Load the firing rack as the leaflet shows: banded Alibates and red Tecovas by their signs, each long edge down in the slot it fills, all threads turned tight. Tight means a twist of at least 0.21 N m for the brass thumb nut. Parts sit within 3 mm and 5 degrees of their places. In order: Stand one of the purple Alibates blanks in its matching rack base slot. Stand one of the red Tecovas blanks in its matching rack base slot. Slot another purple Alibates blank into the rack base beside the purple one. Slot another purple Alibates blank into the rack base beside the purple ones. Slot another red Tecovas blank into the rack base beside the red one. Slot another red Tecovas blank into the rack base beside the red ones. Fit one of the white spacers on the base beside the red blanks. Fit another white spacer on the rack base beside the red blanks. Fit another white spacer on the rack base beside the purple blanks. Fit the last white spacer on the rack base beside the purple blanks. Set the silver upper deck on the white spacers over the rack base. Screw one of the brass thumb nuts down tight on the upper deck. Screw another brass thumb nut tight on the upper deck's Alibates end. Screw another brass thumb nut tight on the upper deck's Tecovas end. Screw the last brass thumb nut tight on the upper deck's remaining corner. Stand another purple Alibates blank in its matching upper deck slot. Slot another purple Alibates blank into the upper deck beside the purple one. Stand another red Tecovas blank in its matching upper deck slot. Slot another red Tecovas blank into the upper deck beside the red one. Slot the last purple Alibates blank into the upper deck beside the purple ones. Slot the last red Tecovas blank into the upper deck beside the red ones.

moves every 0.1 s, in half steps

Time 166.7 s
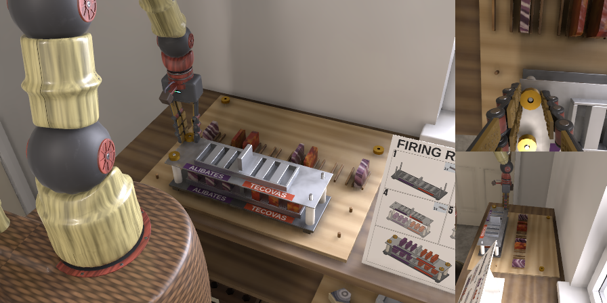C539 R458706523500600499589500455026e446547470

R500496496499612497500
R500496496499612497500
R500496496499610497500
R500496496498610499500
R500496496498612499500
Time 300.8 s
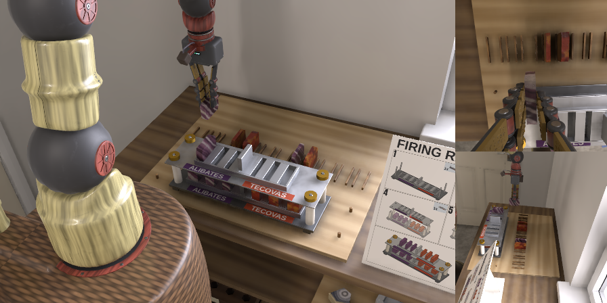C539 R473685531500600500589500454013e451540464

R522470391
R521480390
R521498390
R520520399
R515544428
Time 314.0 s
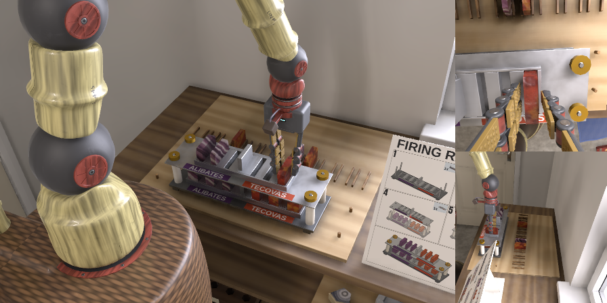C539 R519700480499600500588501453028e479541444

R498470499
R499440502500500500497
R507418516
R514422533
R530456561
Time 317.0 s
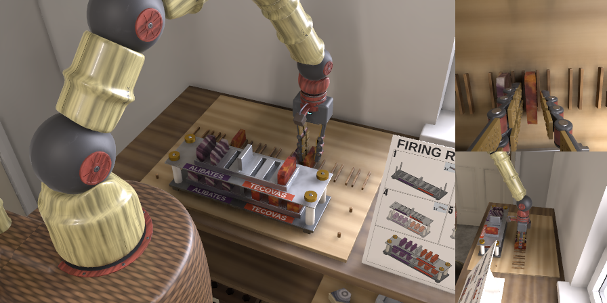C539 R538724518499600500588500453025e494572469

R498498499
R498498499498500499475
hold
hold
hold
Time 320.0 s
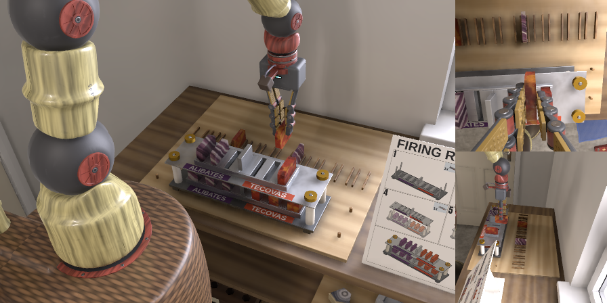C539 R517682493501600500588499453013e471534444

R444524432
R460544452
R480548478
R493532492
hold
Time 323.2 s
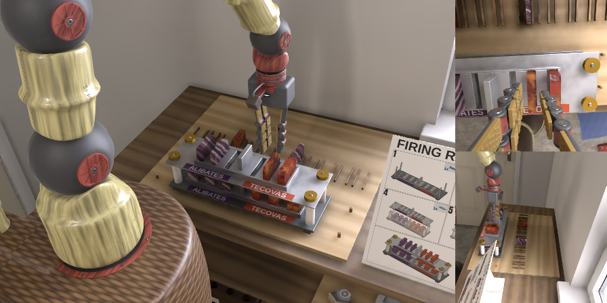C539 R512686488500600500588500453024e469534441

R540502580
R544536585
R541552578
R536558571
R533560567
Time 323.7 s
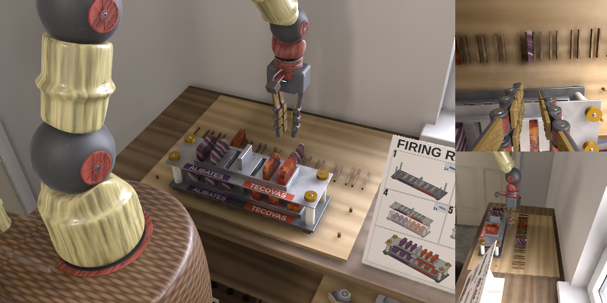C539 R523695509499600499588501453021e479546457

R531568563
R528574557502500497500
R519572540
R511558522
R503532506
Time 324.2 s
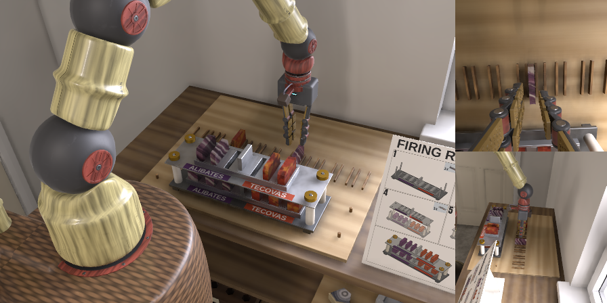C539 R530714522499600498589500453021e486564469

R500508500
hold
hold
R499518497
R499536497
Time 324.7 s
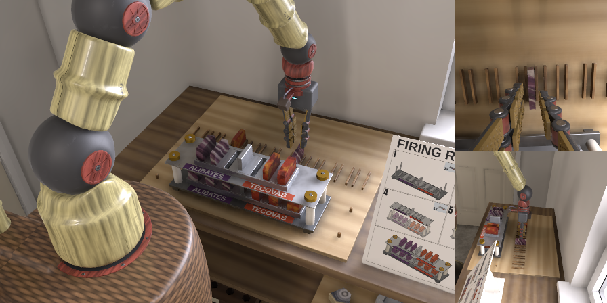C539 R530716522500600500588500453021e487566470

R499540497
R500528500
R498518499
R497510496
hold
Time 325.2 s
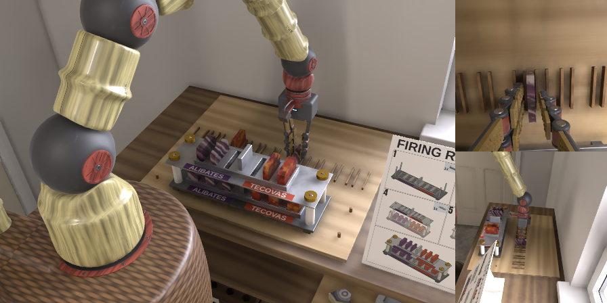C539 R530724522500600499588500453021e489571472

hold
R498496499500498500479
hold
hold
hold
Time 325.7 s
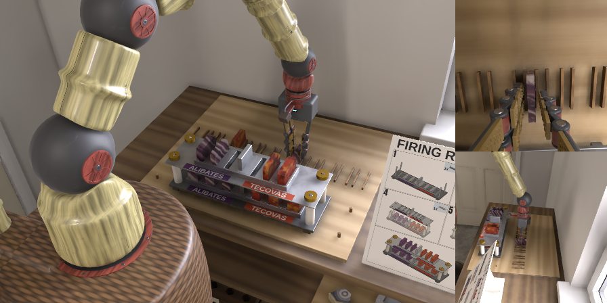C539 R530724522500600499589500454019e489571472

hold
hold
hold
hold
hold
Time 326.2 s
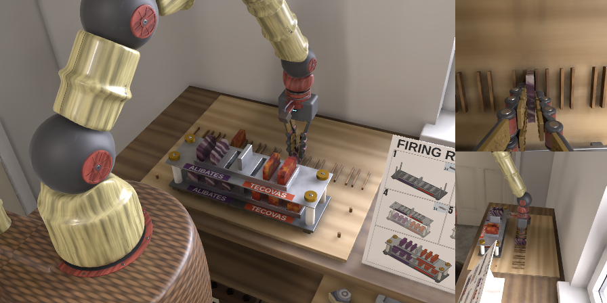C539 R530724522500600499589500454009e489571472

hold
R498468499
R495436497
R488406493
R478396486
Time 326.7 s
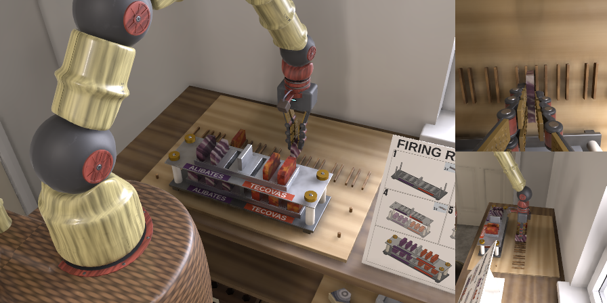C539 R529714522500600500589500454009e486563469

R465396480
R453404474
R439414466
R430422461
R423434454
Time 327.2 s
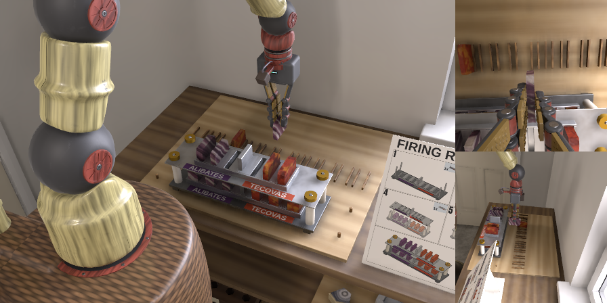C539 R516690514501600500589499454009e472543457

R416444450
R410456447
R410470447
R414502449
R424534455
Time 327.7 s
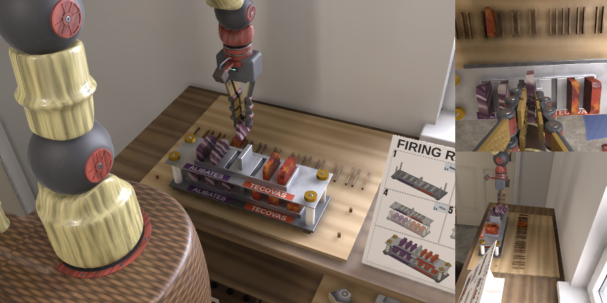C539 R493681501501600500589499454009e458531444

R450556470
R478558486
R495536493
R500510496
hold
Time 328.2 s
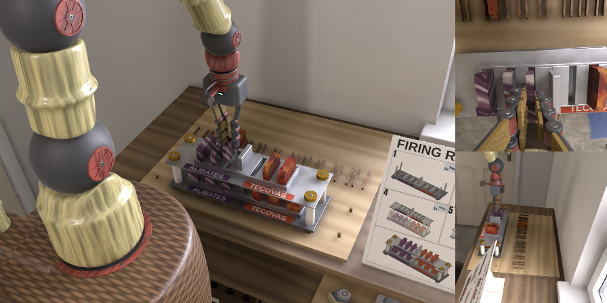C539 R486693497500600499589500454009e458535448

hold
hold
hold
R503498499
R503498499
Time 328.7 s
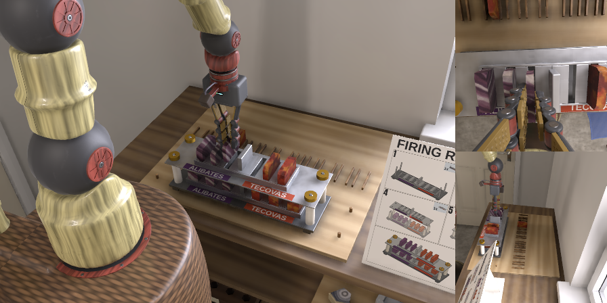C539 R486693497500600499589500454009e458535448

hold
hold
R500504496
R501514494502500501500
R500518496
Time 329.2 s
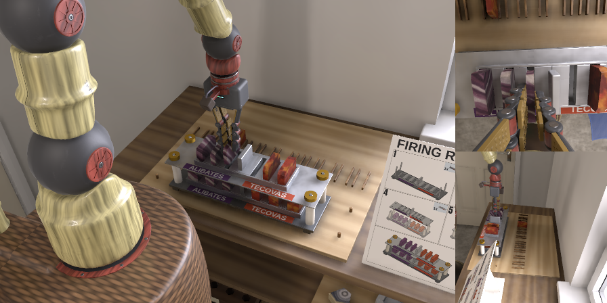C539 R487695496500600500589500454009e459536449

R501518498
R499518497
R499520497
R499514497
R499508497
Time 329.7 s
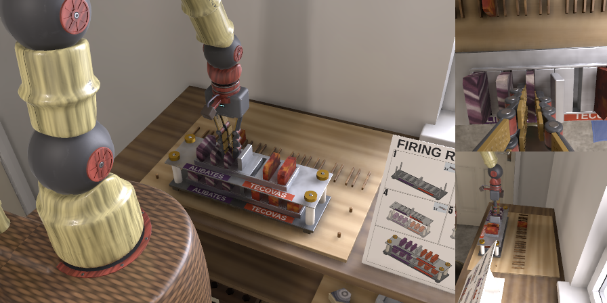C539 R487700497500600500589500454009e461539452

hold
hold
R499498497500500500511
hold
hold
hold
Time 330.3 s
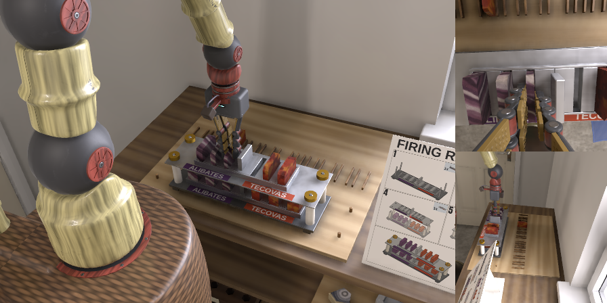C539 R486700497500600500589500454010e461539453

hold
R501498498
hold
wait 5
R500496496
hold
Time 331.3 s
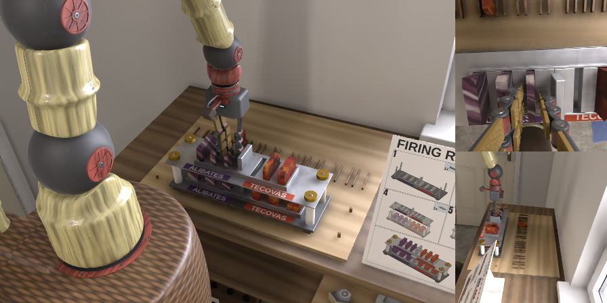C539 R486701496500600500589500454020e461539453

hold
hold
R499470497
R499444502500500500503
R501428523
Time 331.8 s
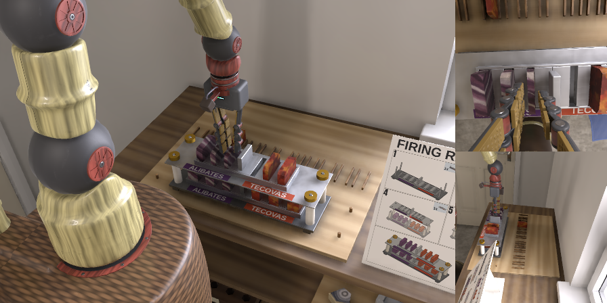C539 R486693497500600500589500454020e459536449

R503436548500500500503
R506472575
R505514590
R505542592
R506550588
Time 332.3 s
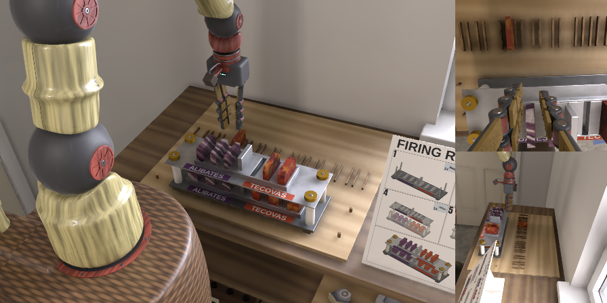C539 R488693519500600499589500454023e459540459

R505554581
R504554578
R504560575
R504562574
R504560558
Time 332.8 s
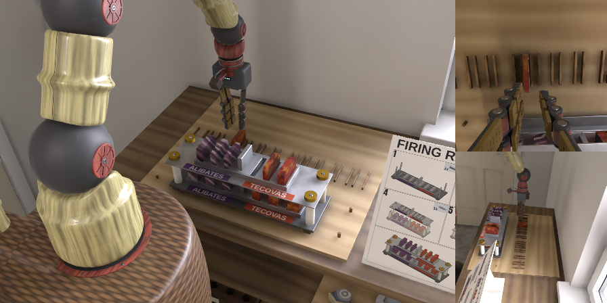C539 R489710540500600499589500454023e463557477

R503550539
R503528515503502499500
hold
hold
R499496497
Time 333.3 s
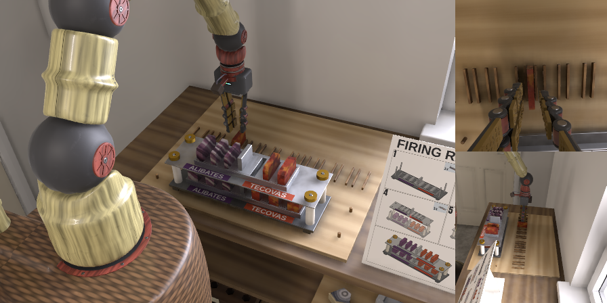C539 R489715543500600499588500453023e464564482

hold
hold
R502498501
hold
hold
hold
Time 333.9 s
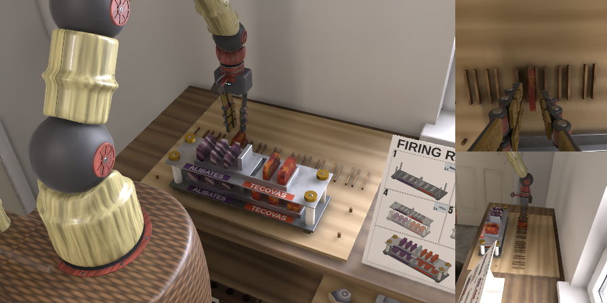C539 R489715544500600499589500453023e464564482

R500516496
R500536496
R500540496500498500500
R501528498
R501516498
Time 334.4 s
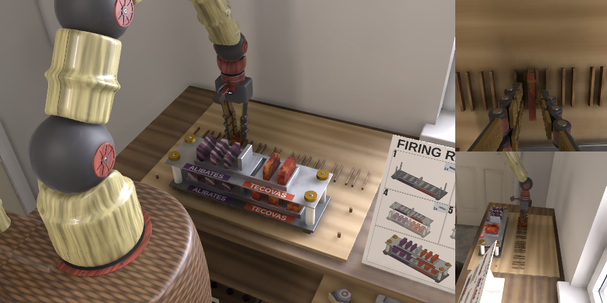C539 R489723544500600499589500454023e465569485

R499508497
R501500498
hold
R502498497500500500477
hold
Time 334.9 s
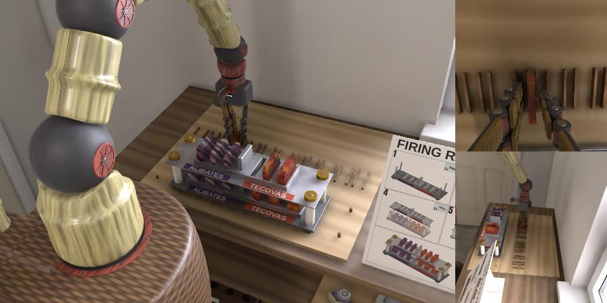C539 R489725543500600499589499454023e465570485

hold
hold
hold
hold
hold
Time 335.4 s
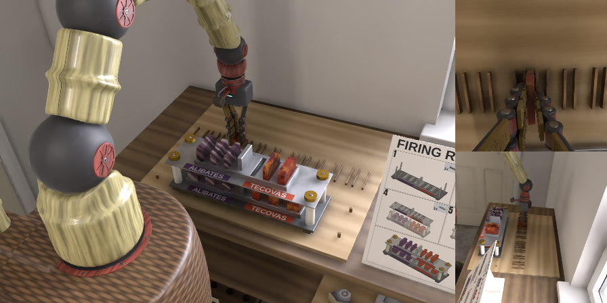C539 R489725543500600499589499454009e465571485

hold
hold
hold
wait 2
R500494496
hold
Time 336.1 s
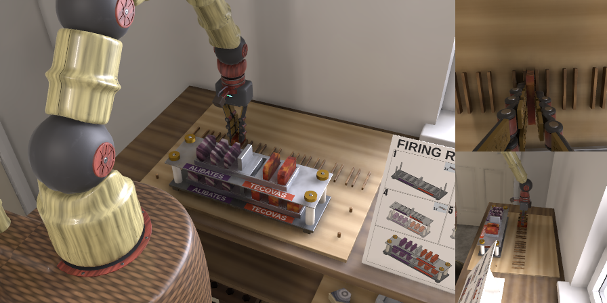C539 R489725543500600499589499454009e465570485

R502494497
hold
hold
R499464497
R501432494
R505402482
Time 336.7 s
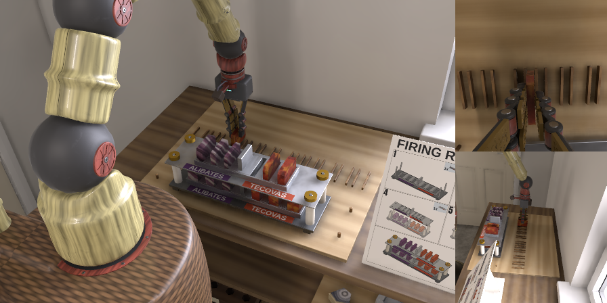C539 R489718543500600500589499454009e464565482

R509396464
R513396448
R517406434
R520418419
R523428410
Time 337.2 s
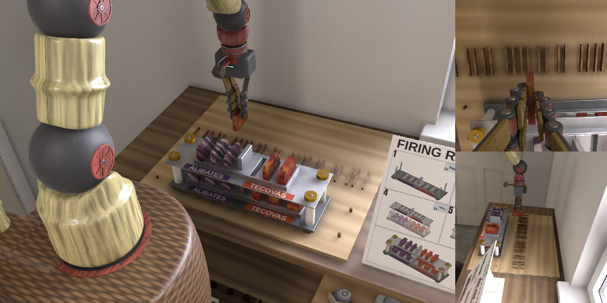C539 R493693529500600500589500454009e462545465

R525440402
R526446397
R526456393
R526466393
R527496396
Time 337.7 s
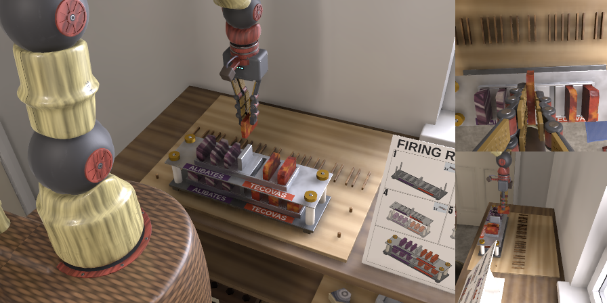C539 R499681502500600501589500454009e461532445

R523528405
R516556435
R509562468
R501542489
hold
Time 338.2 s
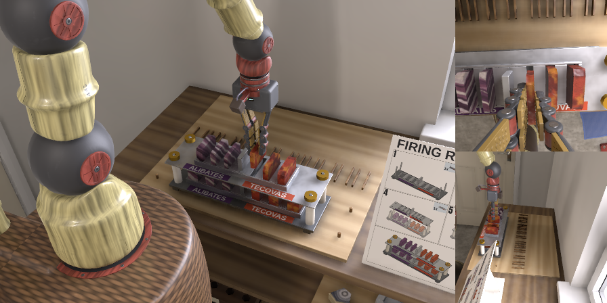C539 R503692488500600499589500454009e466535444

hold
R498494495
hold
hold
R500498500
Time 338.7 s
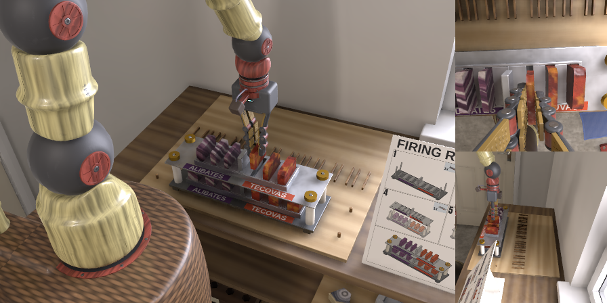C539 R503692488500600499589500454009e466535444

R499498502
hold
hold
hold
R499506497502500501500
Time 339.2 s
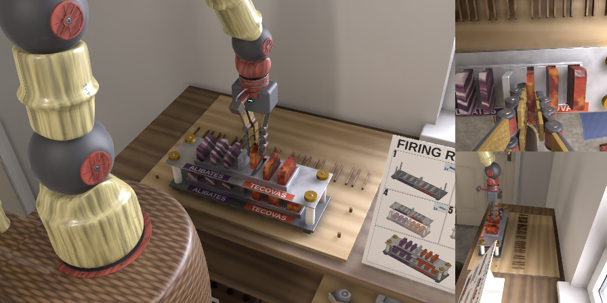C539 R503692489500600500589500454009e466535444

R501514498503500504500
R500518500
R500518500
R497520496
R497518496
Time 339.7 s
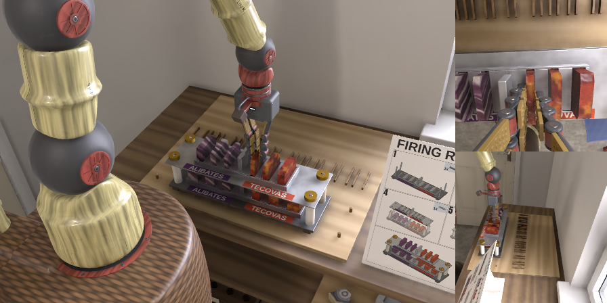C539 R503698489498600500589502454009e469539447

R499514497
R498508499
R498502499
hold
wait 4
R499494497
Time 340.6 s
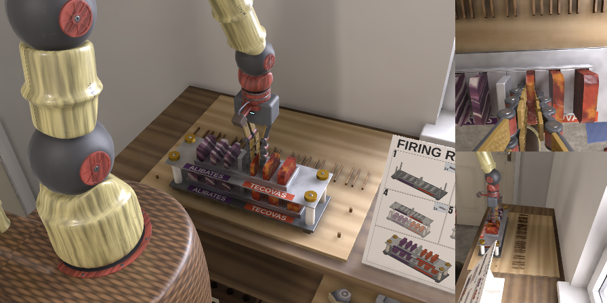C539 R503700489498600500589502454009e470540448

hold
hold
hold
R498498499500500500511
hold
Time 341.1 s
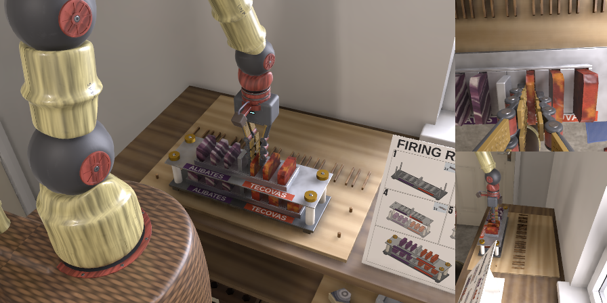C539 R503700489498600500589502454009e470540448

hold
hold
hold
hold
hold
hold
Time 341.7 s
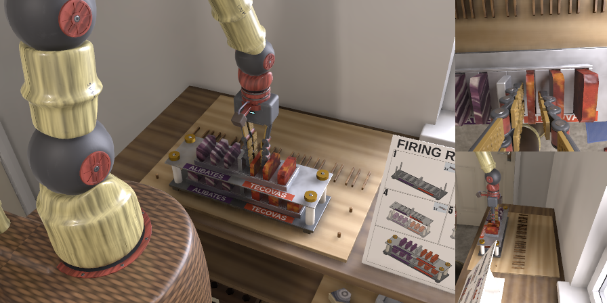C539 R503700489498600500589502454020e470540448

R499474497
R499450497500500500540
R497424496500502500540
R492414493500502500540
R486408488500500500540
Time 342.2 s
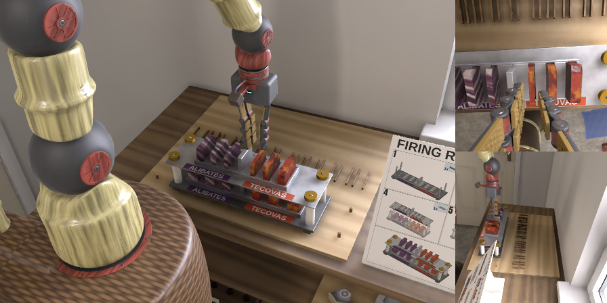C539 R502684488499600501589501454021e464532440

R480410479498500499540
R470414472498500499540
R463424468498500499540
R468452468498500499540
R474480474499500502540
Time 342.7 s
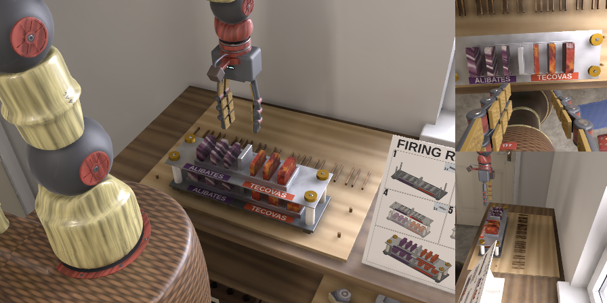C539 R494667480500600500589500454062e450521425

R486496485499500502540
R496498495499500502540
R499498497500500500540
R499498497500500500540
R500496496500500500539
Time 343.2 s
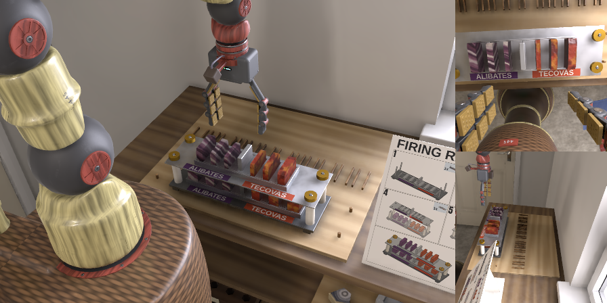C539 R493667480500600500589500454106e448521423

hold
hold
hold
hold
hold
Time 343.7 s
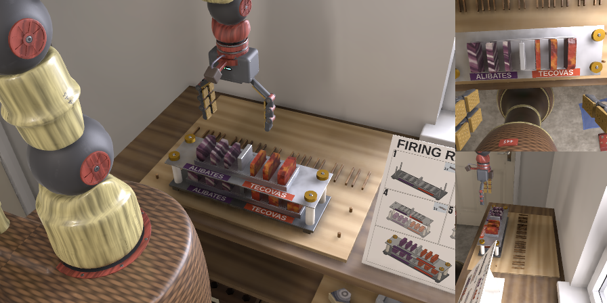C539 R493667480500600500589500454132e449521423

hold
hold
hold
hold
hold
